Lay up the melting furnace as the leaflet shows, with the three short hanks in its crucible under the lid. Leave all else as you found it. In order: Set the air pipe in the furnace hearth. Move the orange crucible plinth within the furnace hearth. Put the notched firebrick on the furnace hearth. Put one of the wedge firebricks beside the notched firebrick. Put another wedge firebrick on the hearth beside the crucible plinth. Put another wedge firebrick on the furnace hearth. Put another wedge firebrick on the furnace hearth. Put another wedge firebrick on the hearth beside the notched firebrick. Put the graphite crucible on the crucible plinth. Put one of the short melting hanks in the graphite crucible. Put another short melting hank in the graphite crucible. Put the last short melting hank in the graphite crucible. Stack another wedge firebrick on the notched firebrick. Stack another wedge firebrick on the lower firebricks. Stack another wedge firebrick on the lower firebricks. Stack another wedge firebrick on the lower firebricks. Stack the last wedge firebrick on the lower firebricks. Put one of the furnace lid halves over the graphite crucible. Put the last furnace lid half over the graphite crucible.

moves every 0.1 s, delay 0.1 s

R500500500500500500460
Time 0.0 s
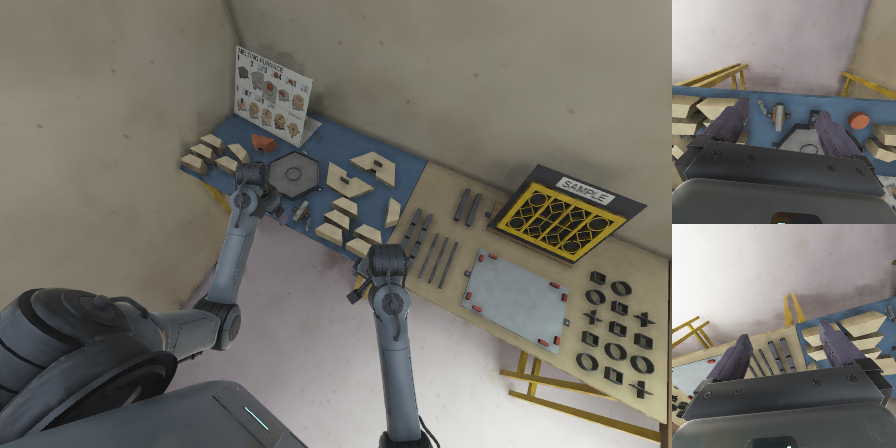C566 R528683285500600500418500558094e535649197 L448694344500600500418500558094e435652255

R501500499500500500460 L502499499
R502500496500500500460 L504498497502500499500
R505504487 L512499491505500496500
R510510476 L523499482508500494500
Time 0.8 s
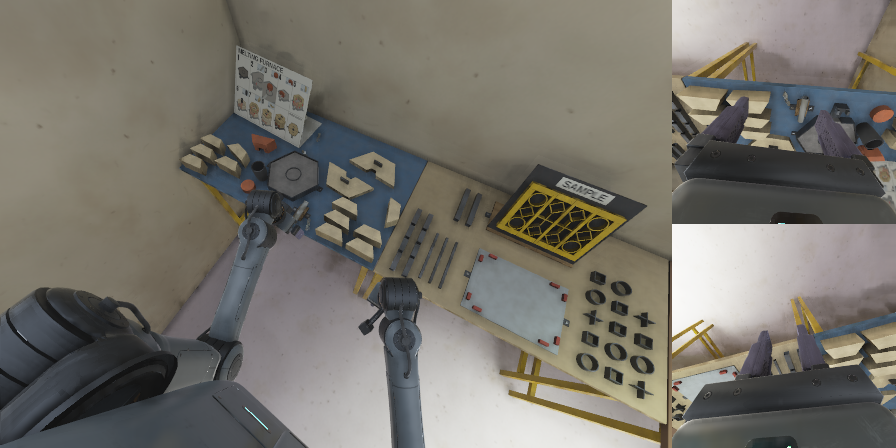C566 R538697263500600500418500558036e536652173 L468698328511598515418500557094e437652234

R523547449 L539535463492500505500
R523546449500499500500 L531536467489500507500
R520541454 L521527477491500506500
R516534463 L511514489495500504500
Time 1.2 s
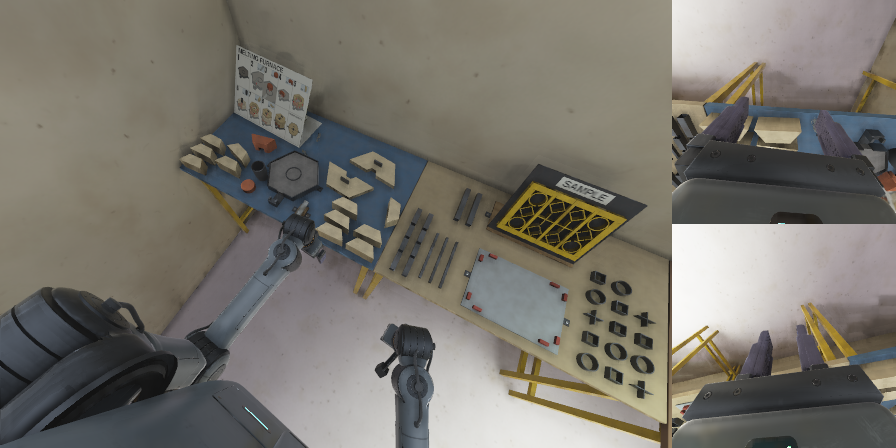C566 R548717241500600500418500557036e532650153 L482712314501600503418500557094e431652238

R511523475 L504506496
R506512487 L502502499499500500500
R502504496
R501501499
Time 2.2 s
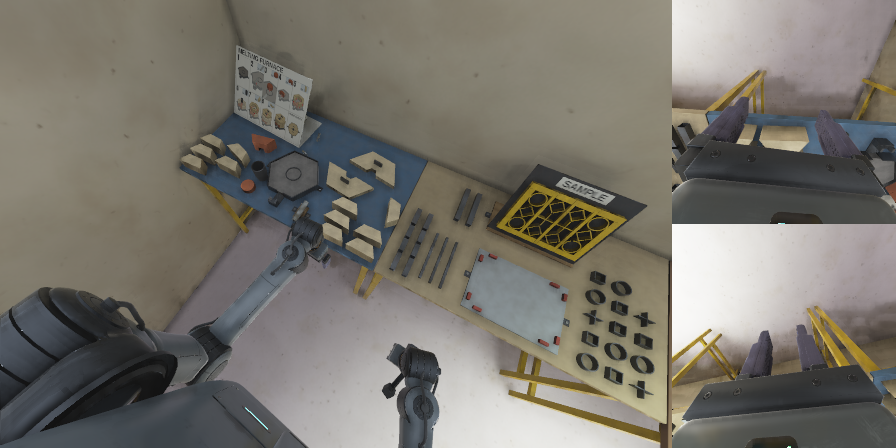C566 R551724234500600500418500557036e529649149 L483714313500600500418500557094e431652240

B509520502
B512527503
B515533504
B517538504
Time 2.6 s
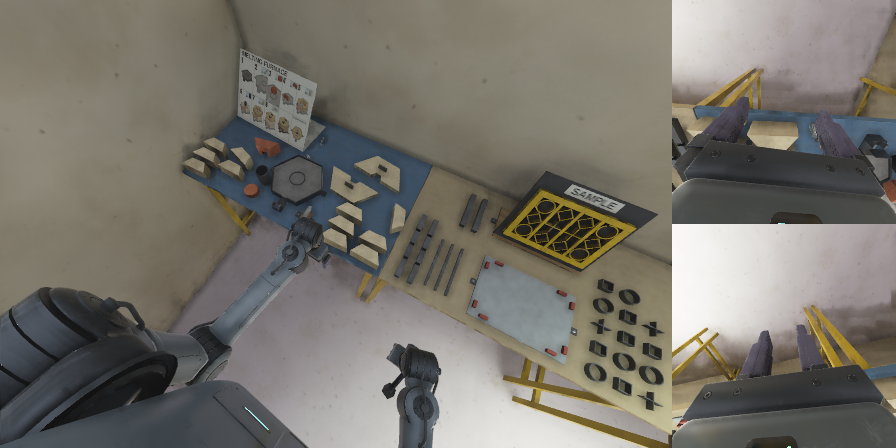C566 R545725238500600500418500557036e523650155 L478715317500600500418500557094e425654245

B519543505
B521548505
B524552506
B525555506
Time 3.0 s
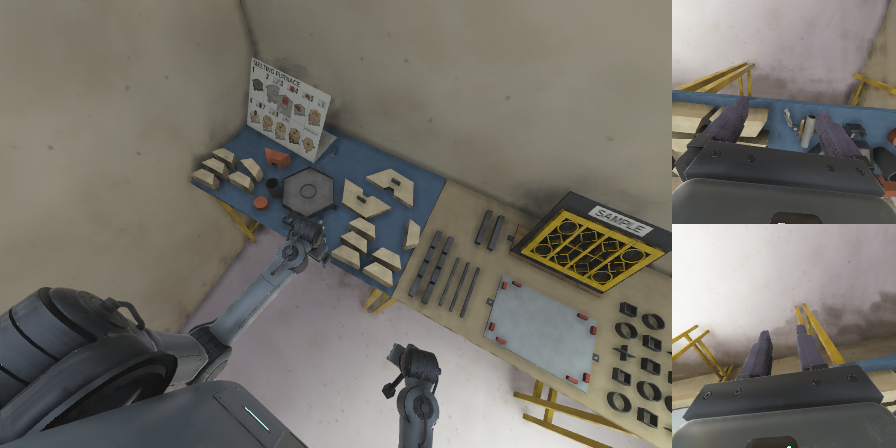C565 R544720247500600500418500557036e521644164 L476709326500600500418500557094e423648254

B526558507
B527561507
B528563507
B529564507
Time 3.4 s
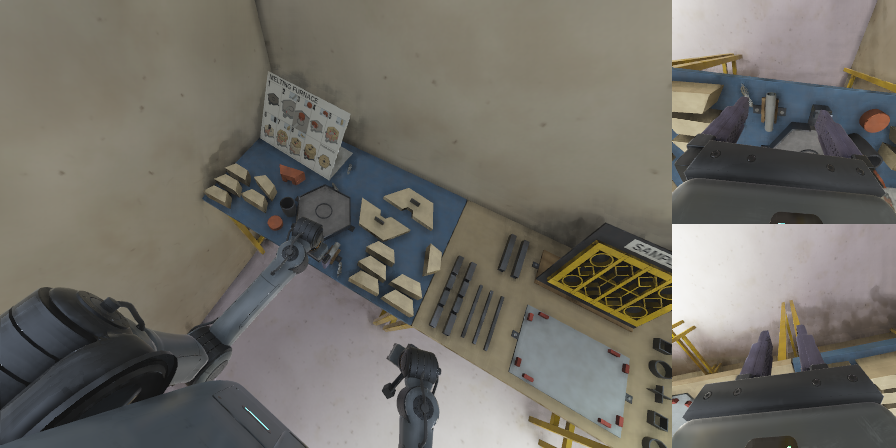C565 R542722245500600500418500557036e518647163 L474712324500600500418500557094e420651253

B529564508
B529564508
B528563507
B527561507
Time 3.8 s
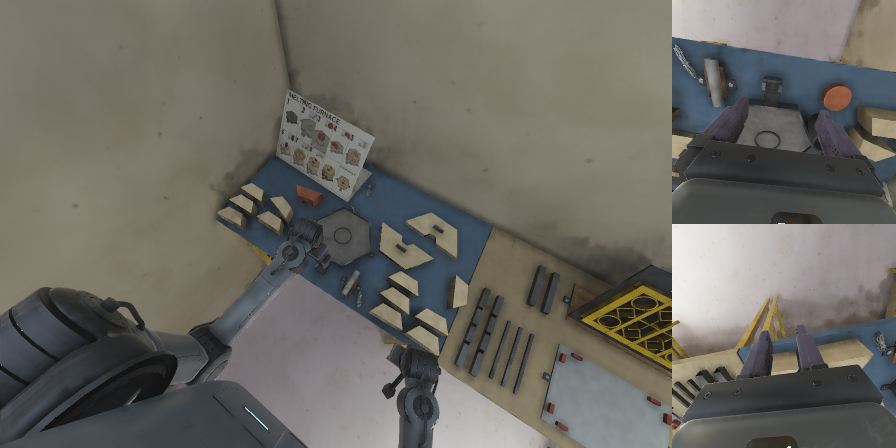C566 R540723243500600500418500557036e517647160 L473712322500600500418500557094e419651250

B526559507
B525556506
B524552505
B522548505
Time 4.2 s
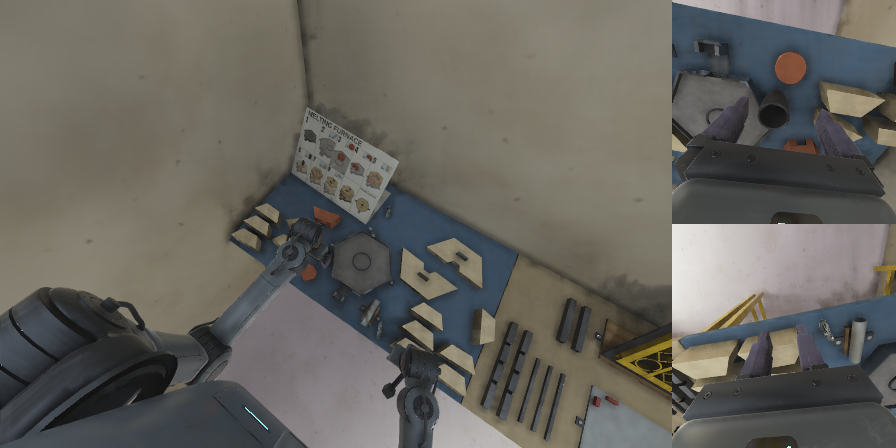C566 R547722243500600500418500557036e524647160 L479712322500600500418500557094e426650251

B519543505
B517538505
B514532504
B512526503
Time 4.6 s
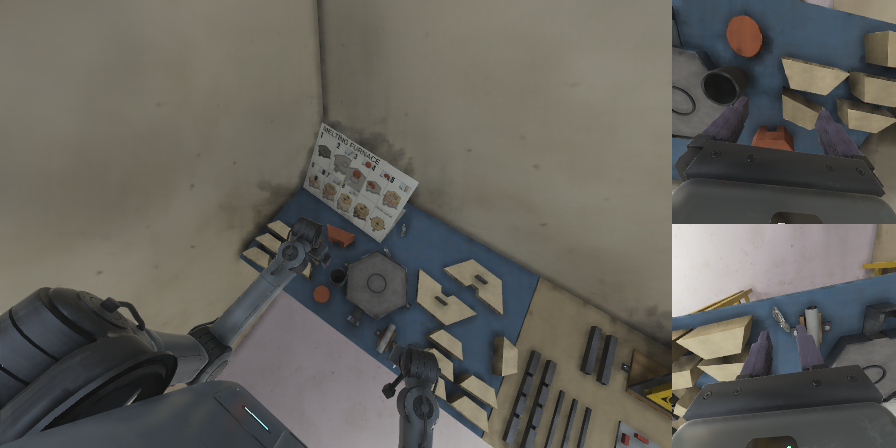C566 R547725238500600500418500557036e524649154 L479714318500600500418500557094e427653245

B509520502
B506514502
B503507501
hold
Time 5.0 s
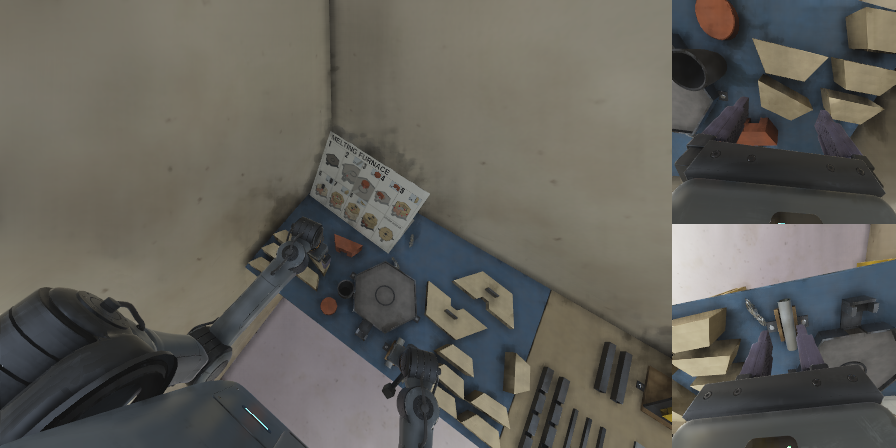C565 R549722238500600500418500557036e527647152 L481711318500600500418500557094e430650244

hold
hold
hold
hold
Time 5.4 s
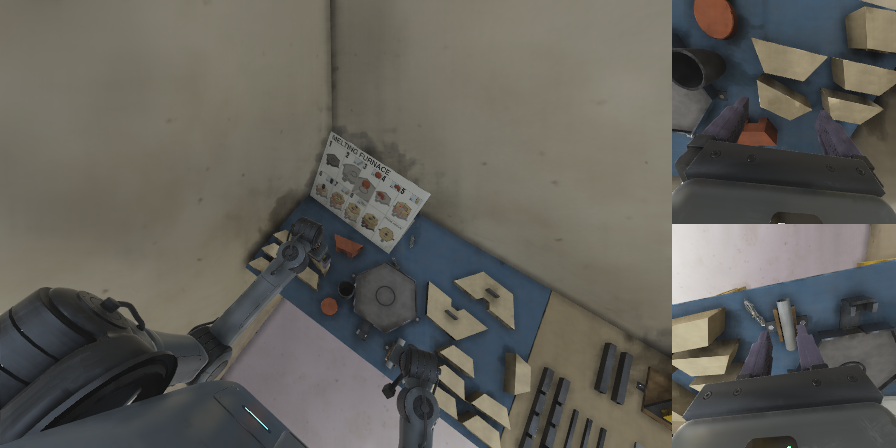C565 R549722237500600500418500557036e527647151 L482712317500600500418500558094e430650243

hold
R500502500
R499506501
R498511502
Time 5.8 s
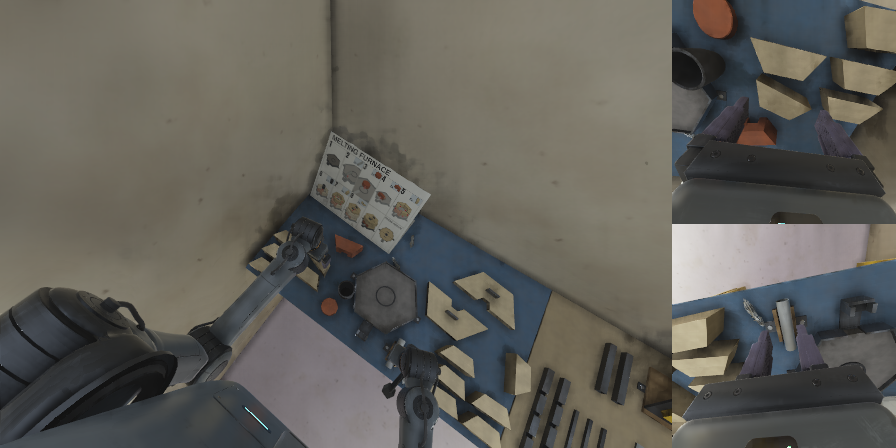C565 R549723237500600500418500557036e528647152 L482712317500600500418500558094e430650243

R498515502
R499512502
R499507501
hold
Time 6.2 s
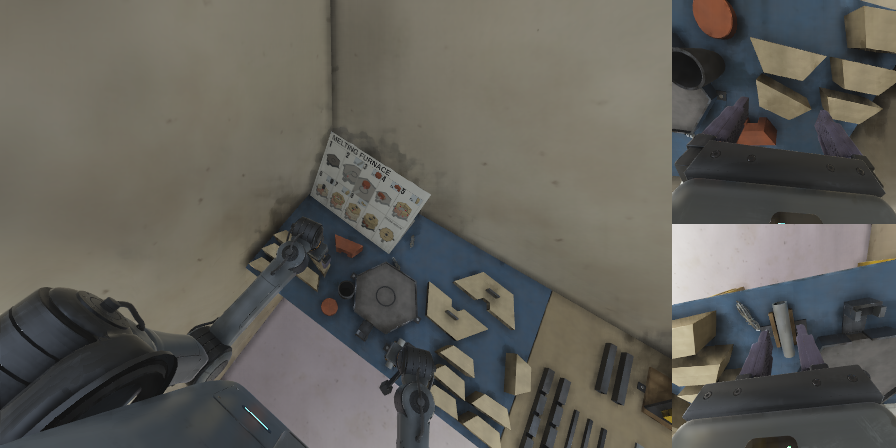C565 R549728238500600500418500557036e528647153 L482711317500600500418500558094e430650243

R500501500
hold
hold
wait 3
R500508499
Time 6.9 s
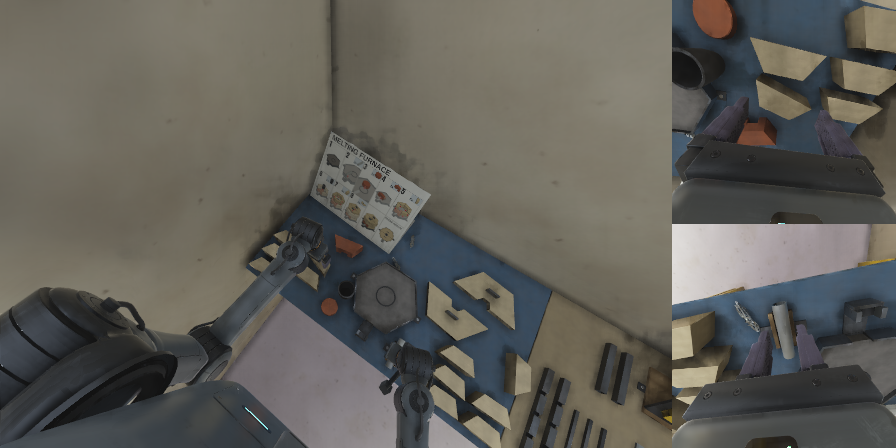C565 R549729238500600500418500557036e528647154 L482711317500600500418500558094e430650243

R500515498500501500500
R500518499
R500518500
R500514501
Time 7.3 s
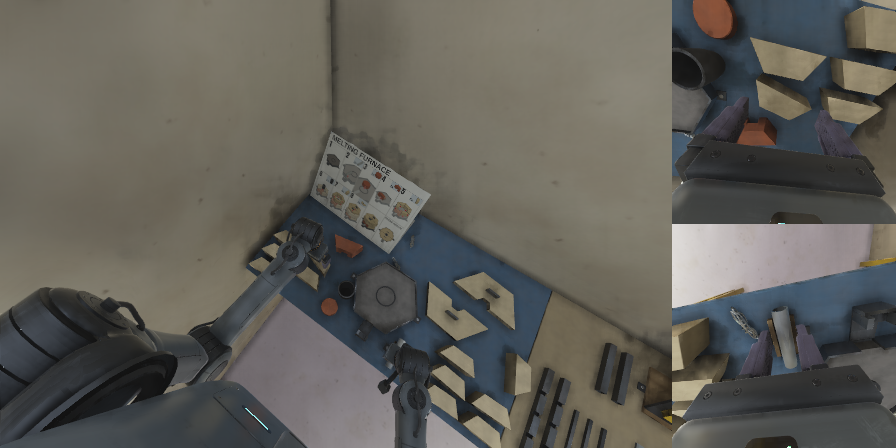C565 R549736237500600500419500558036e529648156 L482711317500600500418500558094e430650243

R500508500
R500504499
hold
hold
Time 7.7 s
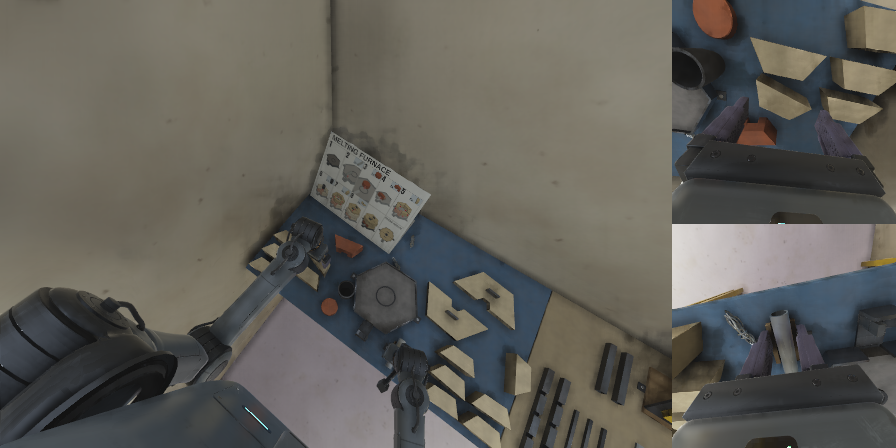C565 R549738237500600500419500558036e529648156 L482712317500600500418500558094e430650243

R500499501500500500475
R500500500
hold
R500501500
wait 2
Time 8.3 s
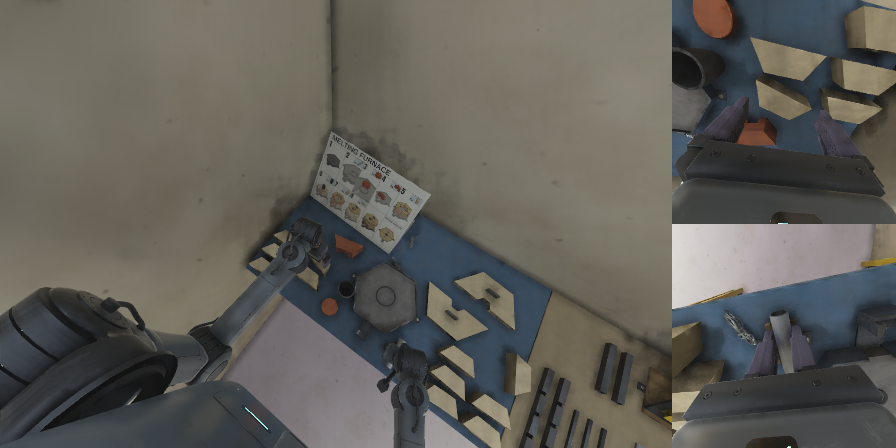C565 R549738237500600500419500558022e529648156 L482712317500600500418500558094e430650243

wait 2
R500497500
R500493501
R497483503
R493475507
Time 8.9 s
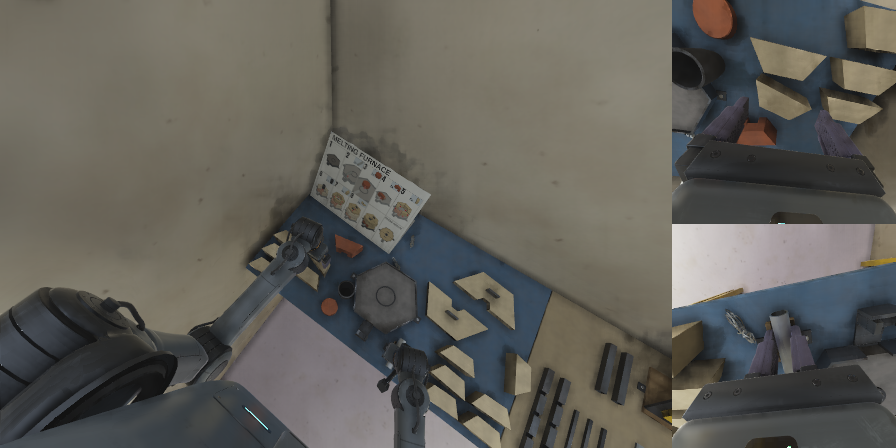C565 R549736238500600500419500558022e529648155 L482712317500600500418500558094e430650243

R486474517
R478478527
R470486536
R467494539
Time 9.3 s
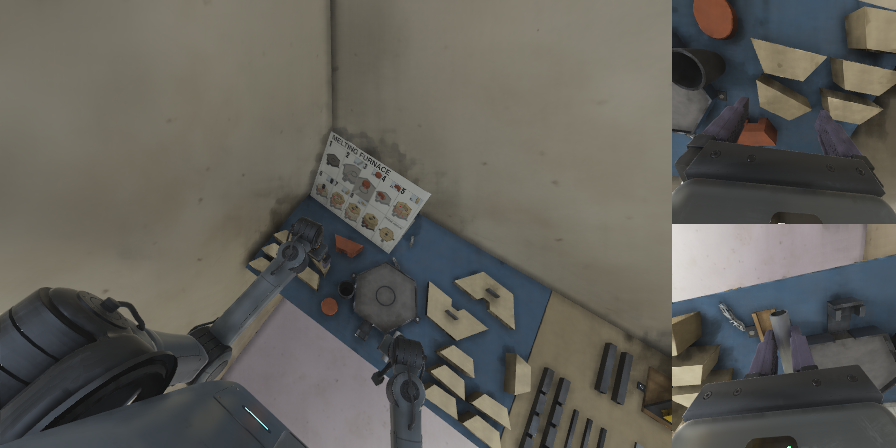C565 R541726247500600500419500558022e532649161 L482711317500600500418500558094e430650243

R470500535
R476503527
R485504517
R493504508
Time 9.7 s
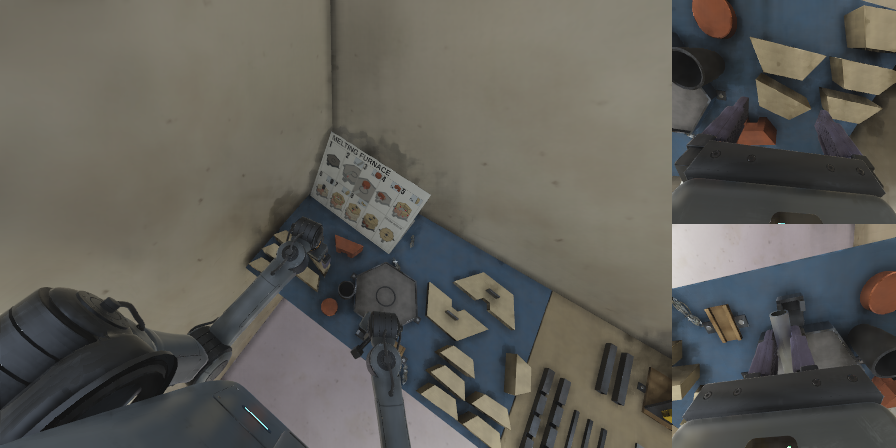C565 R529726260500600500419500558022e532650173 L482711317500600500418500558094e430650243

R498502503
hold
R500500500
R500500500
hold
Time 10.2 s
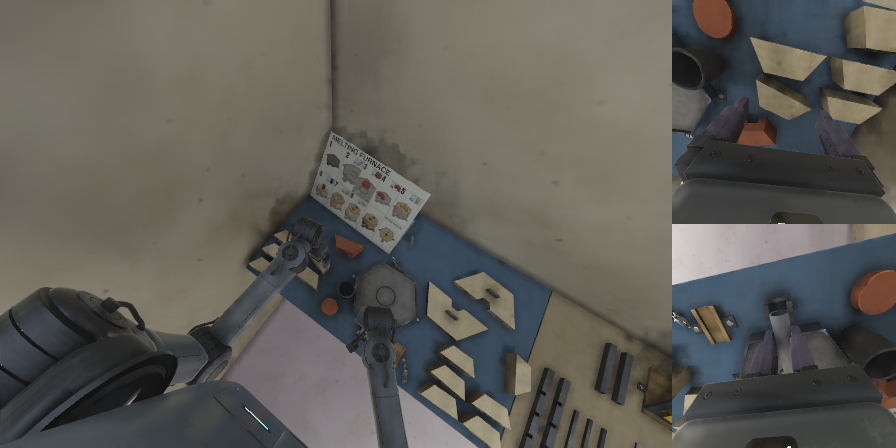C565 R528727262500600500419500558022e532650174 L482712317500600500418500558094e430650243

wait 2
R500502499
R500505498501499499500
R500507498
R501507499500500500500
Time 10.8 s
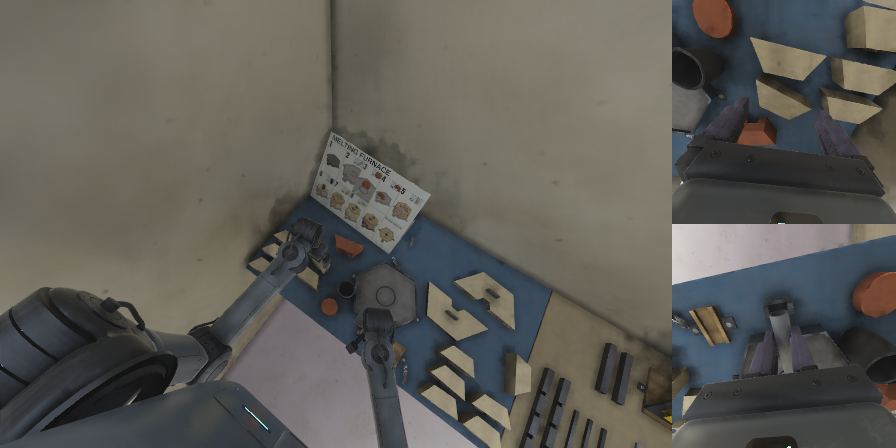C565 R528729261501600501418500557022e532650174 L482712317500600500418500558094e430650243

R500507501
R500507500
R500505499
R500504499
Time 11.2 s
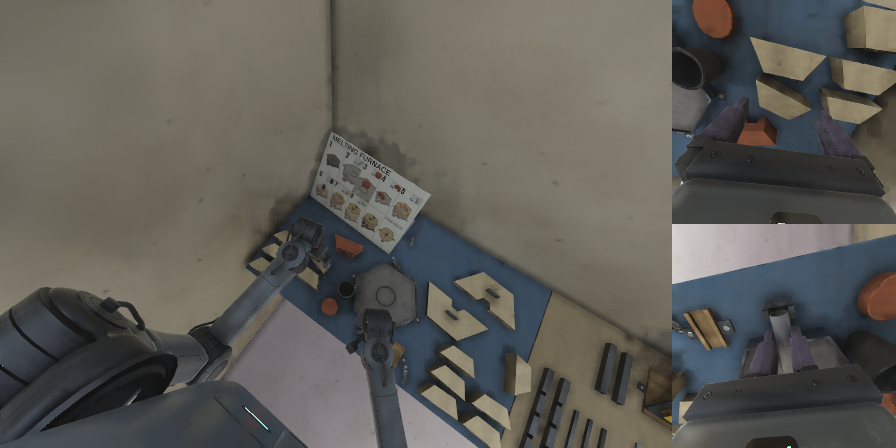C565 R528732261500600500418500558022e531650174 L482712317500600500418500558094e430650243

R499503500
R499502500
R499501499
hold
hold
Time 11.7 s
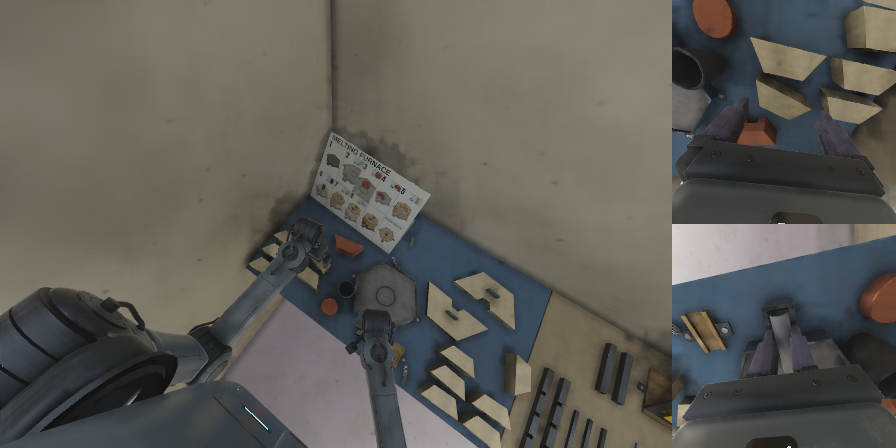C565 R527733261500600500418500558022e531650174 L482712317500600500418500558094e430650243

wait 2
R500501499500500500510 L501499498500501500484
L502498495500502500500
R500500499 L504498487500505500500
R500499499 L506498478500508500500
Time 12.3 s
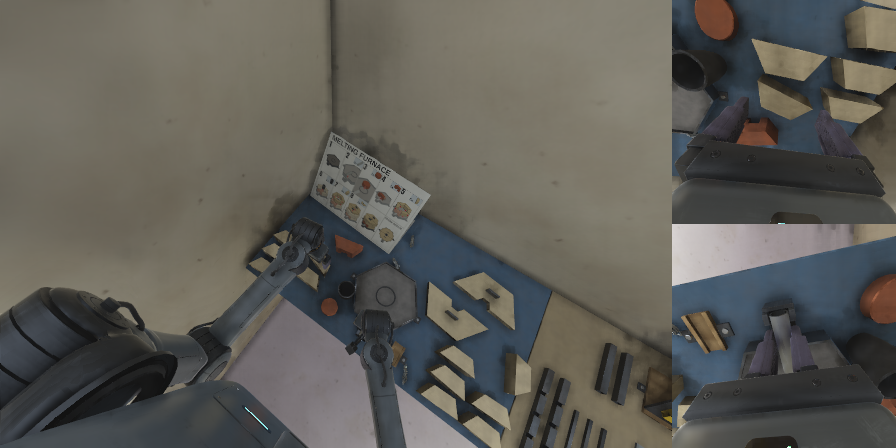C565 R527733261500600500418500558022e531650174 L483711315500600500420500560094e429650241

R500496500 L510499467500513500500
R501492500500500500526 L514501459500516500500
R505483499500503500500 L516507455499518500500
R512475496500507500500 L515514454499519500500
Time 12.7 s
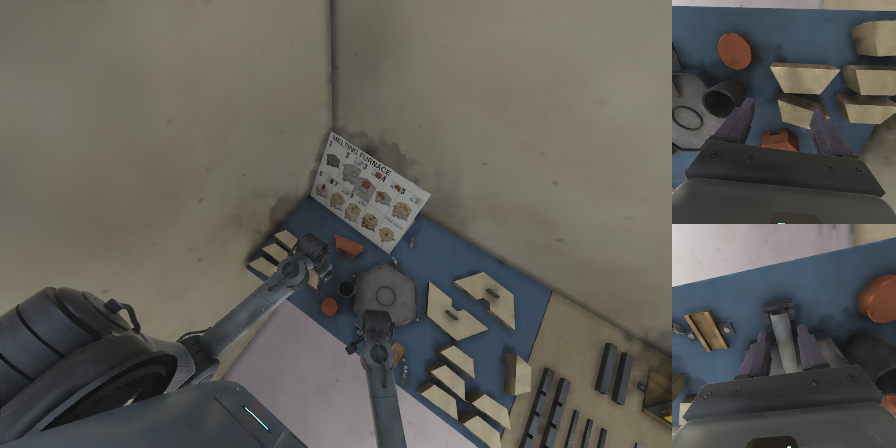C565 R528730260500600500419500558053e531650173 L488711299500600501434500575078e421649237

R525476493500515500500 L515523457500517500500
R537482488500524500500 L513531462500515500500
R548490485500531500500 L510531474500511499500
R555497483499535500500 L506526484499507499500
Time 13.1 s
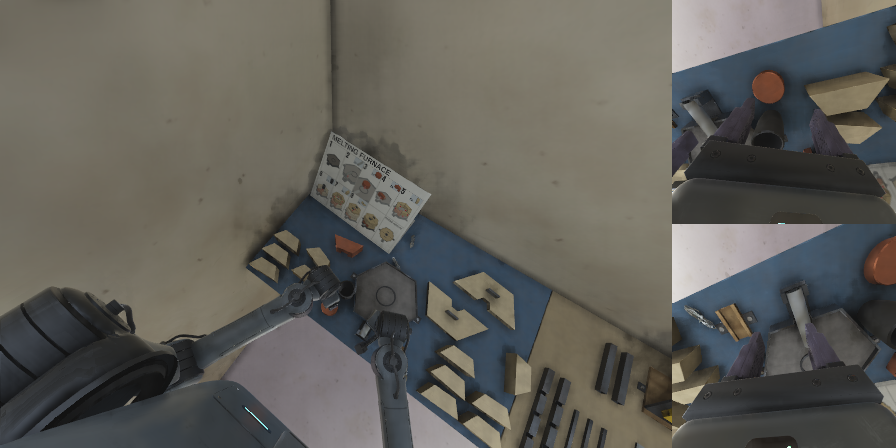C565 R541721256500600501438499579058e531650167 L494722282500600500455499589078e418648237

R557500483499536500500 L503517492
R557500483500536499500 L502508497500501500500
R558500482500537499500 L500503500
R558500482500537500500 L499502500
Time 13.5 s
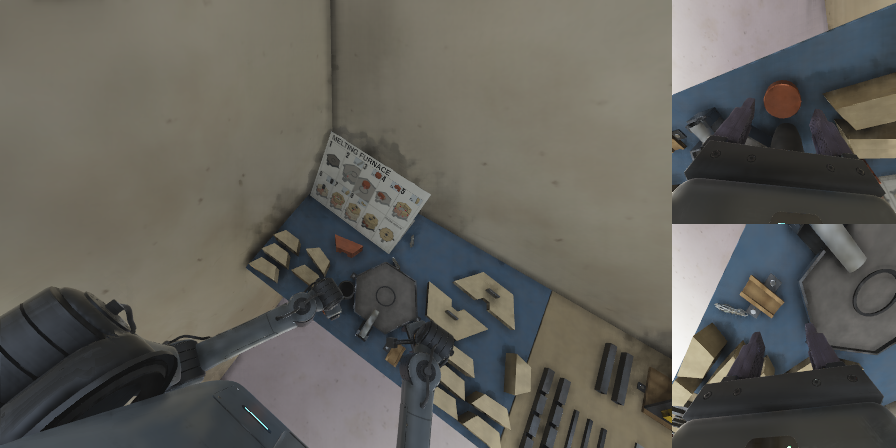C565 R566721248500600500489500599058e528650170 L495729278500600500459500591078e419649237

R558500483500537500500
R556501483499535499500
R549501486499530499500
R539502489500524499500
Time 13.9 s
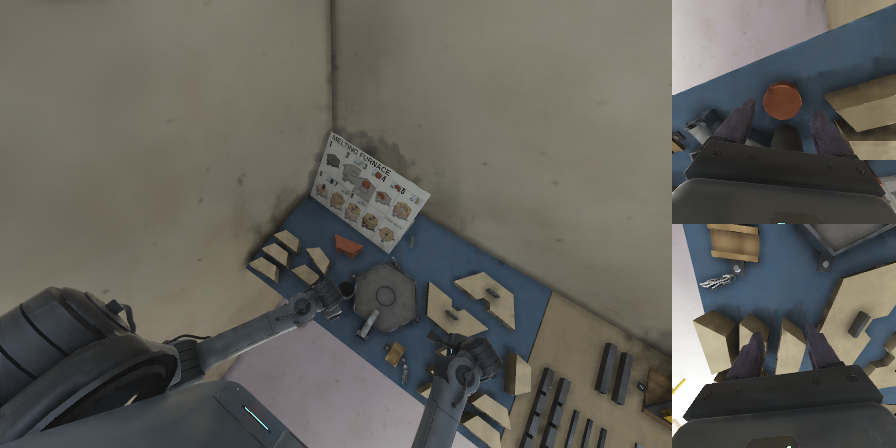C565 R591721240499600500543500590058e531650179 L495729278500600500459500591078e419649237

R523502494500515499500
R510502497500507500500
R504501499500503500500
R502500500
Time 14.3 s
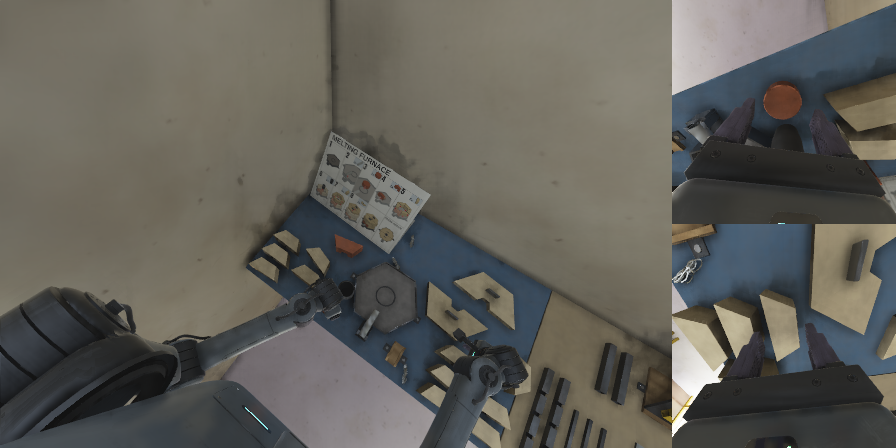C565 R600722238499600500560500580058e533650182 L495729278500600500459500591078e419649237

hold
hold
hold
L500507499
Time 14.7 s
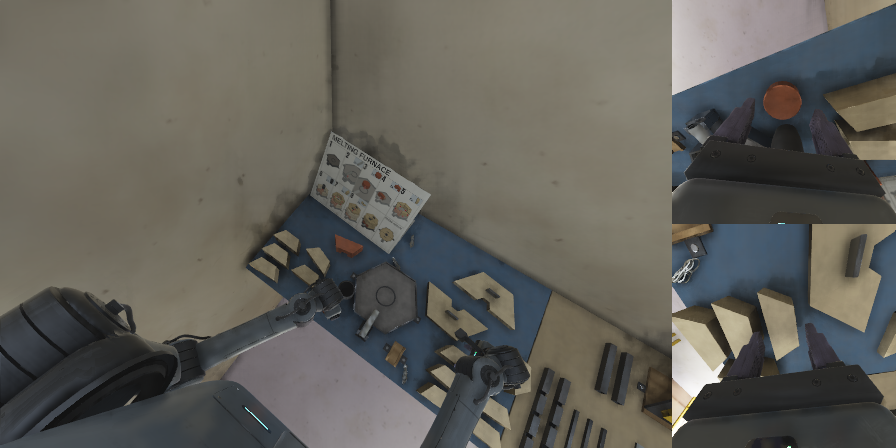C565 R600722238500600500560500580058e533650182 L495729279500600500459500591078e419649237

L501516499
L501520499
L500519500
L500514500
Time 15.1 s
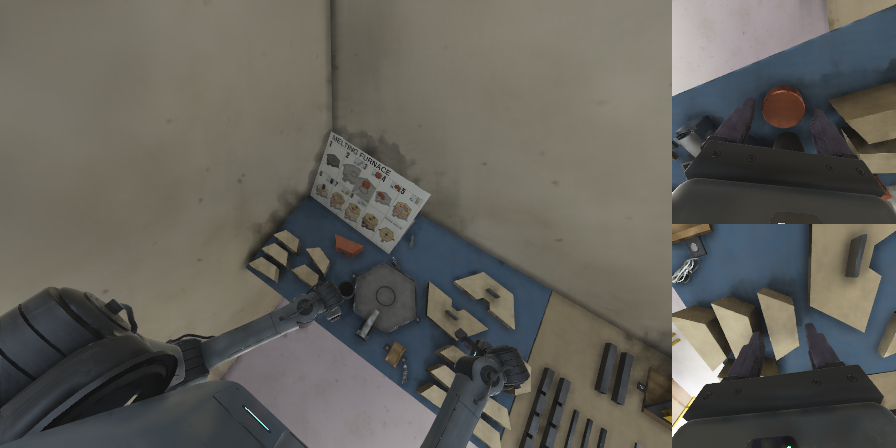C565 R600722238500600500560500580058e533650182 L495737278500600500459500591078e421649238

L500508500
L500504500
hold
hold
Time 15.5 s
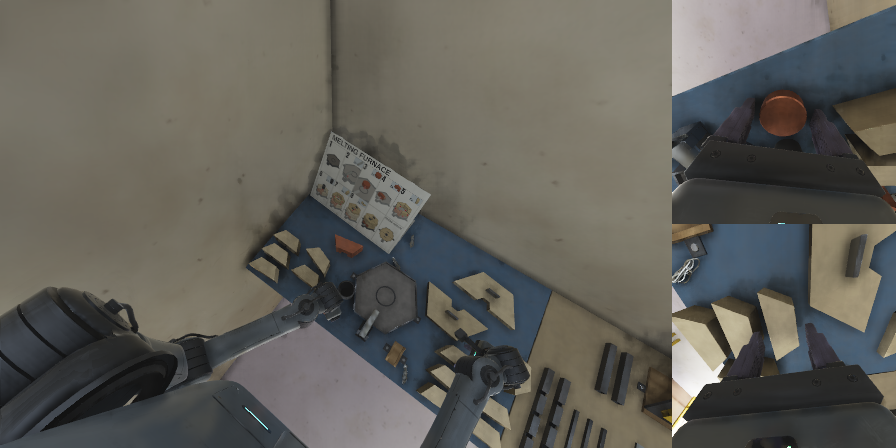C565 R600722238500600500560500580058e533650182 L495739278500600500459500591078e422649238

L501500500500500500470
hold
hold
hold
hold
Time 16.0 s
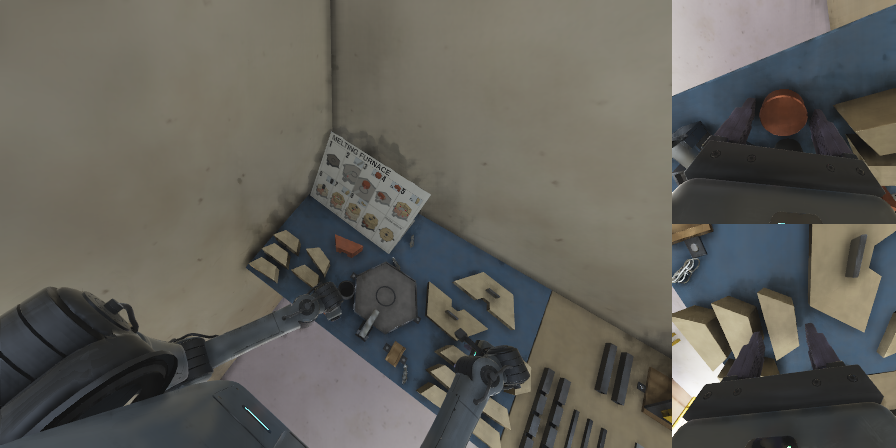C565 R600722238500600500560500580058e533650182 L495739278500600500459500591063e422649238

hold
hold
hold
L500498500
L499493500
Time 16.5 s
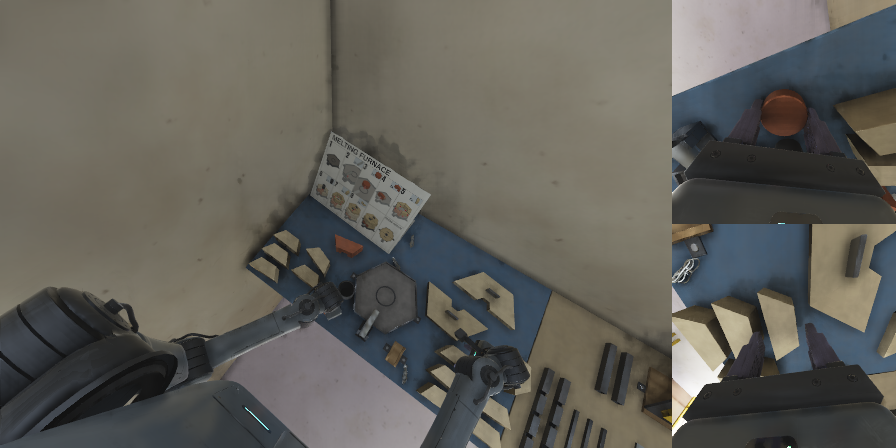C565 R600722238500600500560500580058e533650182 L495739278500600500459500591058e422649238

L499482500
L500471500
L501461500
L501457500500501500500
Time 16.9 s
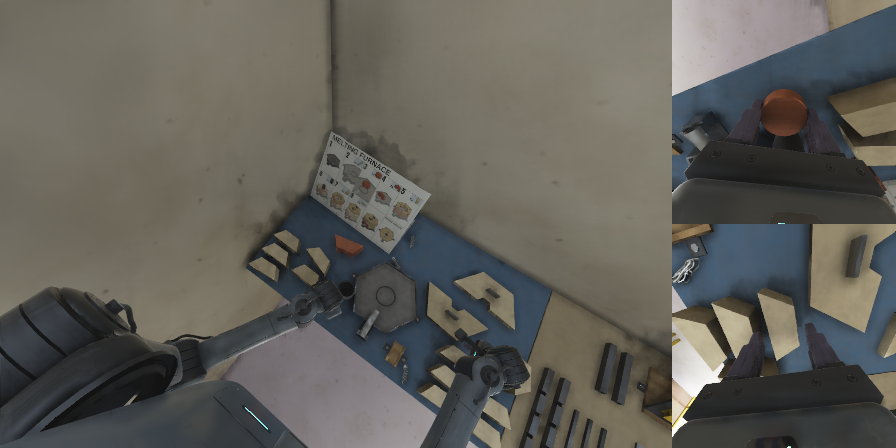C565 R600722238500600500560500580058e533650182 L495727278500600500459500591058e418648237

L507463501500504500500
L516473503500509500500
R501500500 L531484507500518500500
L544493508500526500500
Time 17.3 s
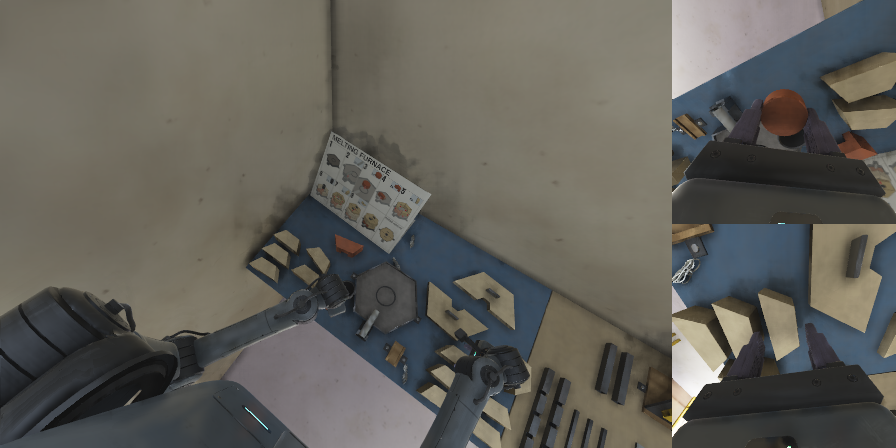C565 R600722238500600500560500580058e533650182 L502715280500600500473500596058e421649241

L555498509500531500500
L559502511500534500500
L560511511500535500500
L558520510500534500500
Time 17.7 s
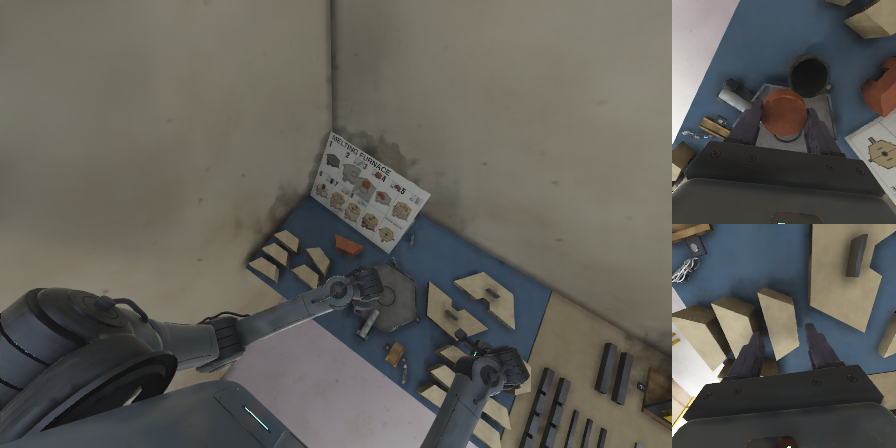C565 R600722238500600500560500580058e533650182 L528717284499600500524500597058e444650252

L550526509500529499500
L539527507500523499500
L523520504500514499500
L511511502500506499500
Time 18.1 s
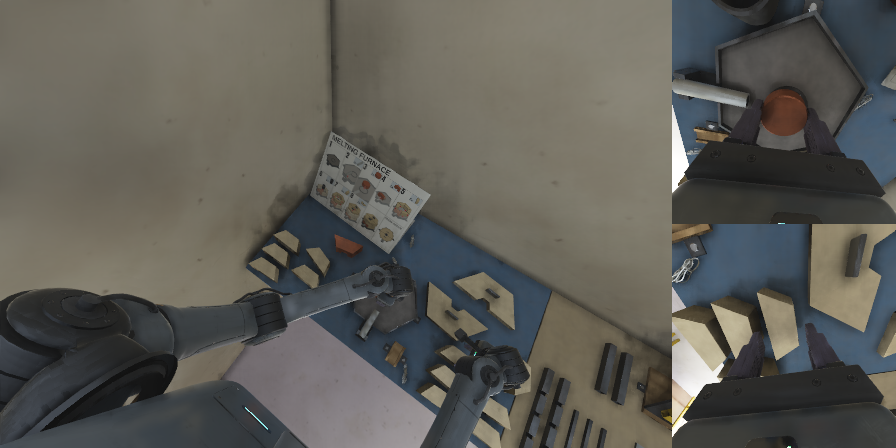C565 R600722238500600500560500580058e533650182 L545727287500600500556500583058e463644263

L503505501500502499500
L502502501500501500500
hold
hold
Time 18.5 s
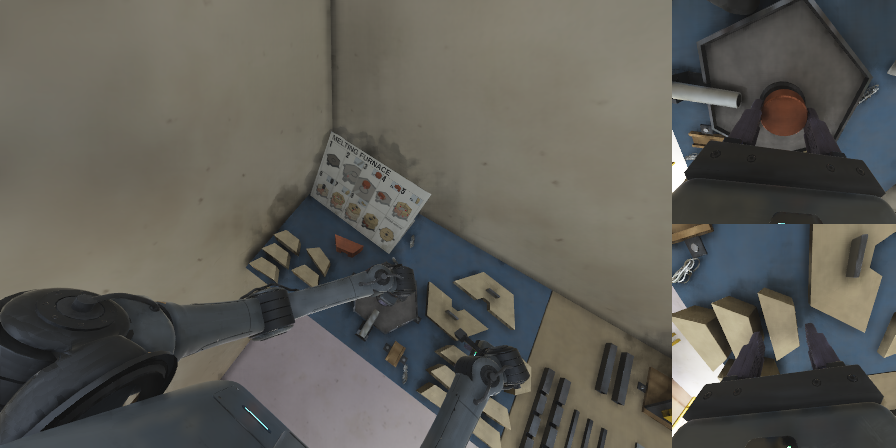C565 R600722238500600500560500580058e533650182 L546729288500600500558500581058e465642264

L499500499
hold
hold
hold
L500503499501500501500
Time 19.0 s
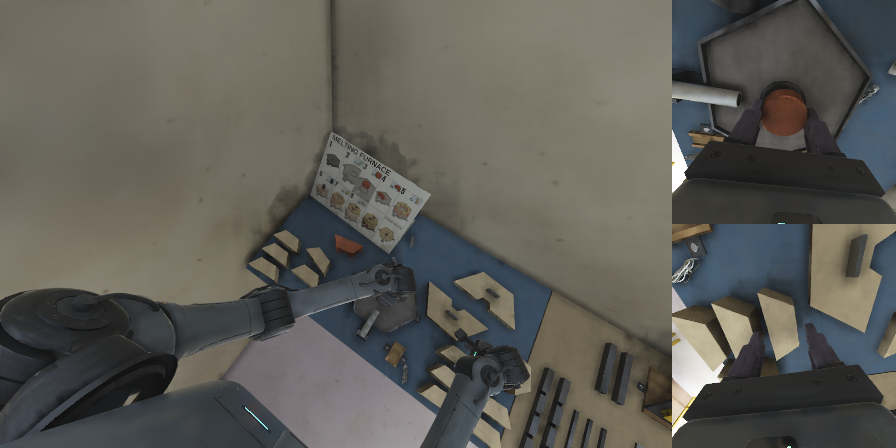C565 R600722238500600500560500580058e533650182 L546729287500600500558500581058e465643264

L499506499502500503500
L500506499
L501506500
L500506500
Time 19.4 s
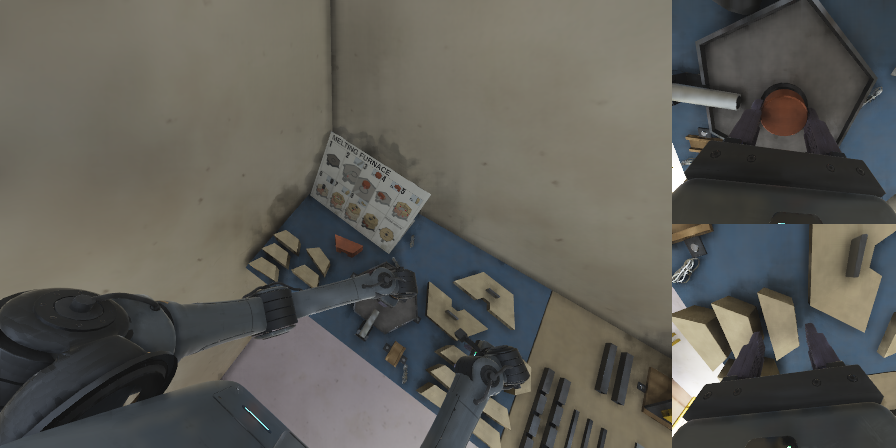C565 R600722238500600500560500580058e533650182 L546731287497600502558500581058e467642264

L500505500
L501504500
L500503500
hold
